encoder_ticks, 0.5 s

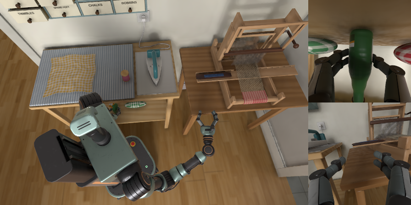R joints 17 11 90 93 -54 22, 643 -115 822, 60 80 8, 80 -59 -7, 67, tips 0 -43 145, 12 41 147, -12 42 147. L joints -21 7 36 60 54 -101, 176 486 325, 57 73 -37, -79 62 1, 45, tips 0 33 146, 12 -29 146, -12 -29 146. Torso joints 480. Camera 150 -283 1866, 22 36 -91, 84 -55 -2
2245,2168,3075,3106,1439,2303,67,0,-43,145,12,41,147,-12,42,147,1812,2133,2458,2736,2668,903,45,0,33,146,12,-29,146,-12,-29,146,480

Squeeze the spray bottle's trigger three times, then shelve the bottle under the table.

2246,2168,3075,3106,1439,2304,67,0,-43,145,12,41,146,-12,42,147,1819,2132,2441,2722,2671,916,60,0,41,146,12,-39,146,-12,-39,146,480
